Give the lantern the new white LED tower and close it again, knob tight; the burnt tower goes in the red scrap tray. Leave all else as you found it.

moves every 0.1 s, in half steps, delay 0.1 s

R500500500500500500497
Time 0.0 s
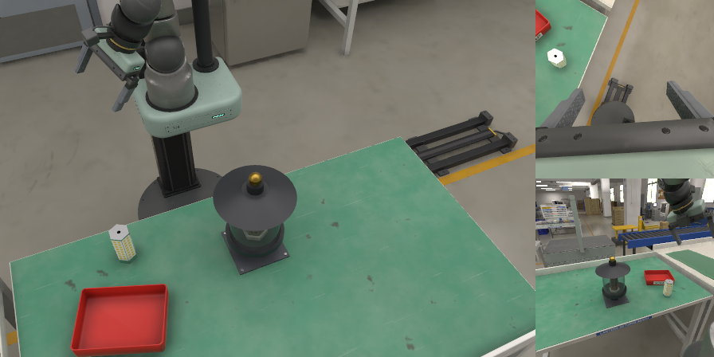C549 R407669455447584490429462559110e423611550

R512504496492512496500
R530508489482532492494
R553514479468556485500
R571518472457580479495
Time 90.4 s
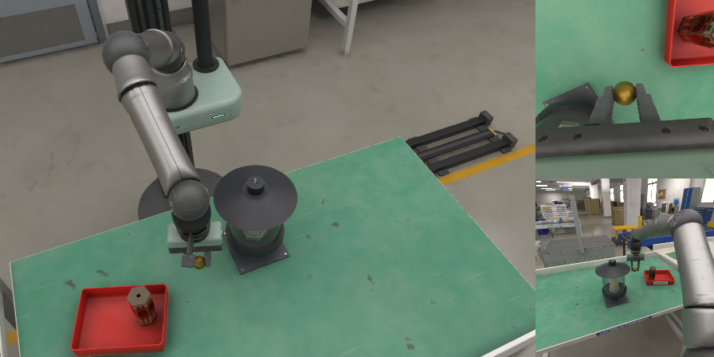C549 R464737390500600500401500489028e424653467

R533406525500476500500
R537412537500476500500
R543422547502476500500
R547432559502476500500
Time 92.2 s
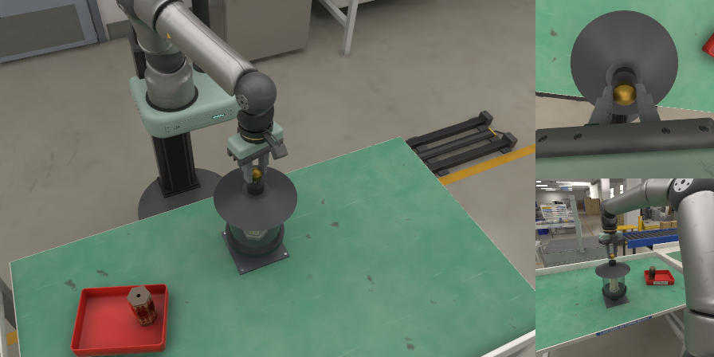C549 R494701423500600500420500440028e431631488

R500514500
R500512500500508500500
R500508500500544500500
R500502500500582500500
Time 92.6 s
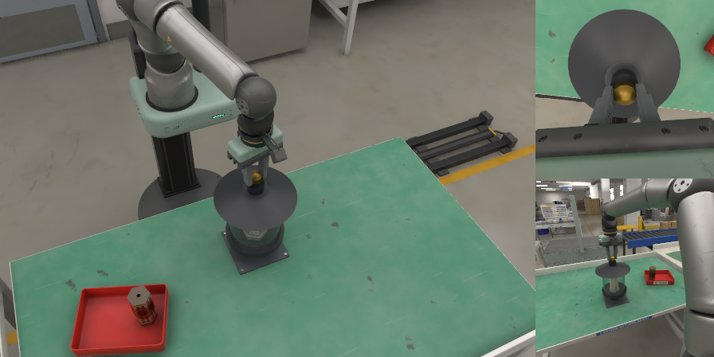C549 R494704423500600500419500442028e431632487

R500502500500600500500
R500502500500604500500
R500502500500604500500
R500502500500604500500
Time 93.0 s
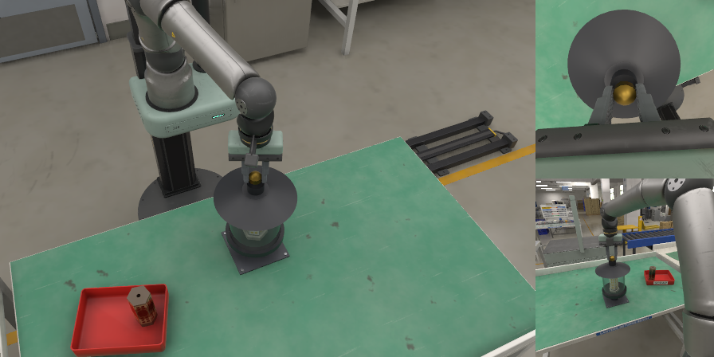C549 R494704423500600500400500508028e435630490

R500502500500604500500
R500502500500604500500
R500502500500604500500
R500502500500604500500
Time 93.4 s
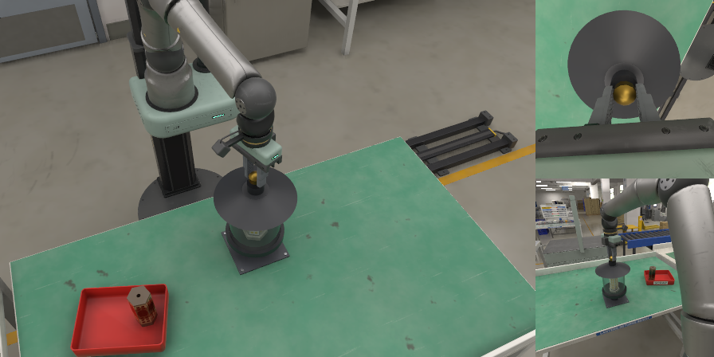C549 R494704423500600500437500578028e440628493

R500502500500604500500
R502502500500604500500
R500502500500604500500
R500502500500604500500
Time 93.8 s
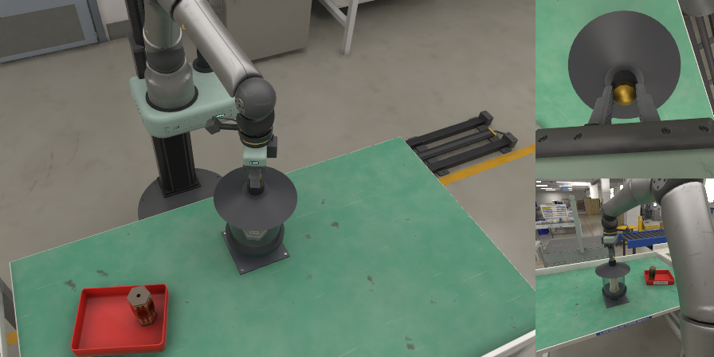C549 R494704423500600500512500599028e444627496

R500502500500604500500
R500502500500604500500
R500502500500604500500
R500504500500602500500
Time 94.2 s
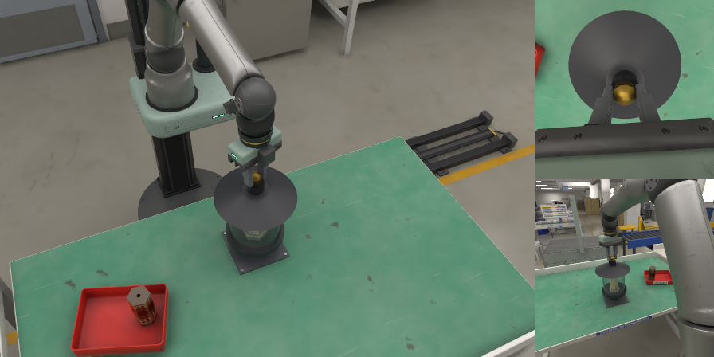C549 R494704423500600500586500552028e448627499

R500502500500602500500
R500502500500604500500
R500502500500604500500
R500504500500604500500
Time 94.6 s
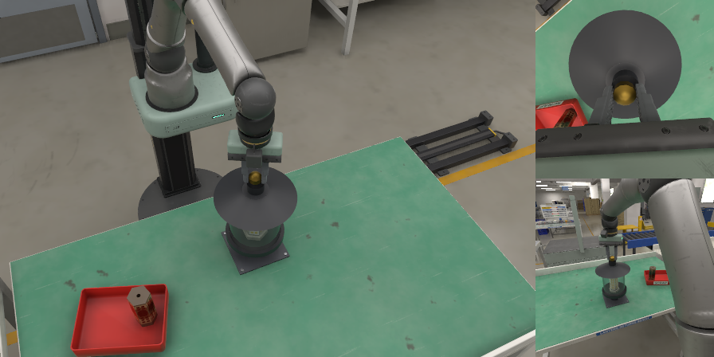C549 R494704423500600500599500485028e451626500

R500504500500604500500
R500502500500604500500e510500504
R500504500500604500500
R500504500500604500500
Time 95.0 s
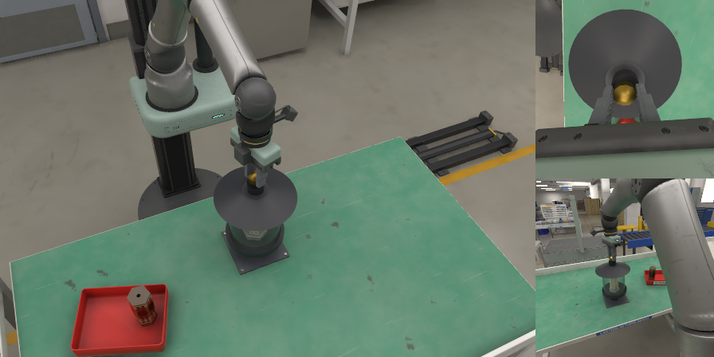C549 R494704423500600500549500413028e455626502

R500504500500604500500
R500504500500604500500
R500504500500604500500
R500504500500604500500
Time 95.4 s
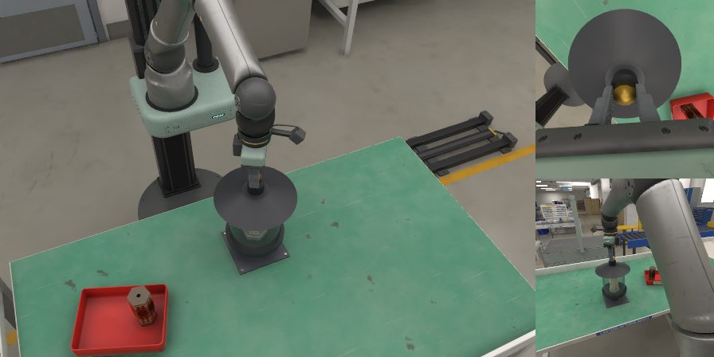C549 R494704423500600500482500402028e458627504

R500504500500604500500
R500504500500596500500
R500504500500558500500
R500504500500520500500
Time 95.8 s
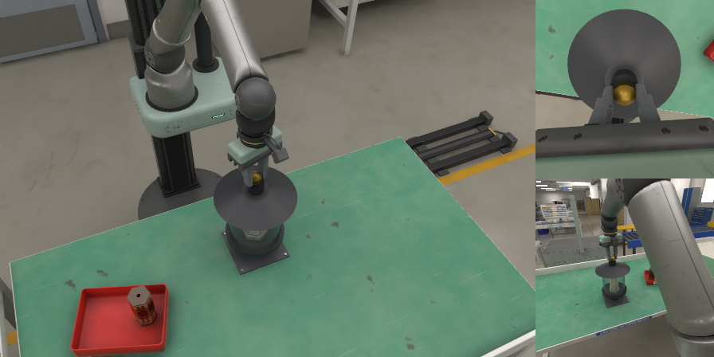C549 R494704423500600500418500443028e462628506

hold
hold
R500500500500500500500
hold
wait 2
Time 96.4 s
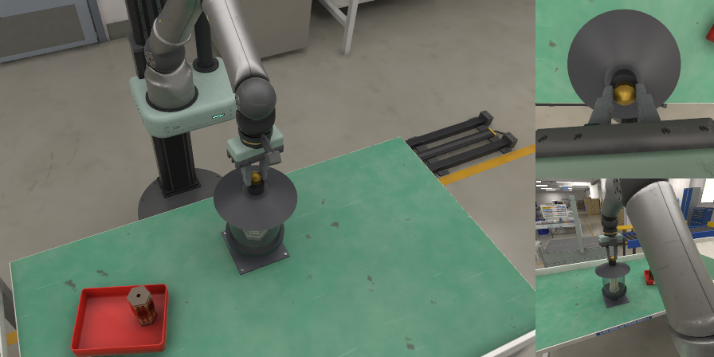C549 R494704423500600500413500451028e462628506

R500500500500500500511
hold
hold
hold
R500500500500496500500
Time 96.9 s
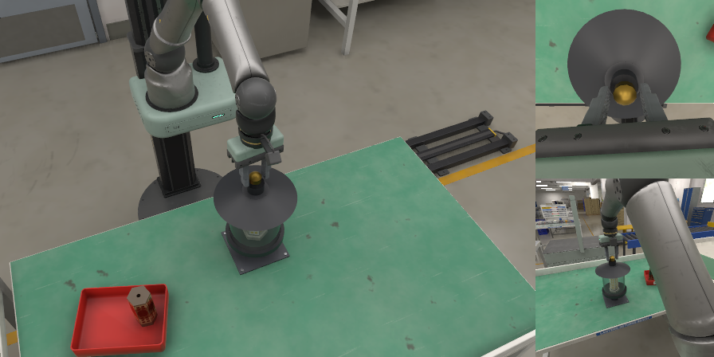C549 R494704423500600500413500451039e462628506

R500502500500462500500
R500502500500420500500
R500502500500400500500
R500500500500398500500
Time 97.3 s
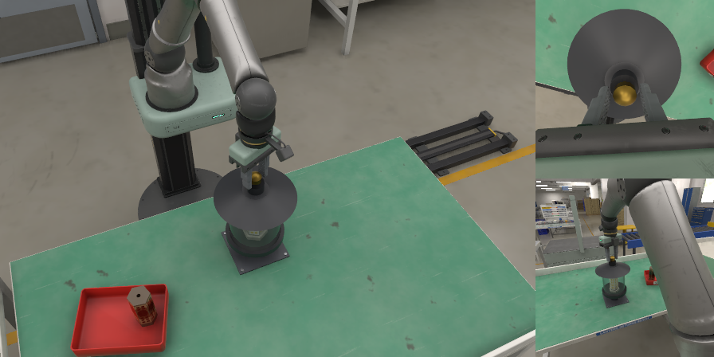C549 R494705423500600500448500415039e460627505

R500500500500398500500
R500500500500396500500
R500500500500396500500
R500500500500396500500
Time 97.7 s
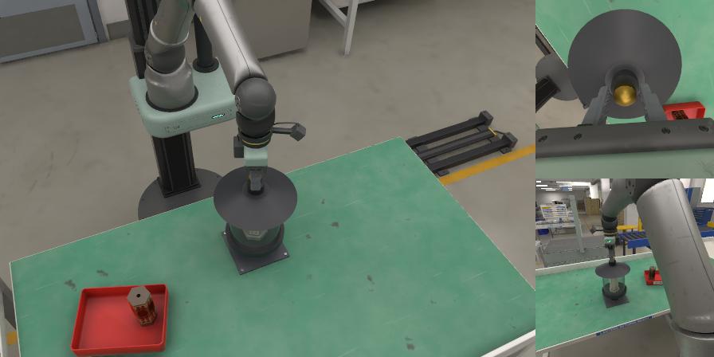C549 R494705423500600499514500401039e457627504

R500500500500396500500
R500500500500396500500
R500500500500396500500
R500500500500396500500
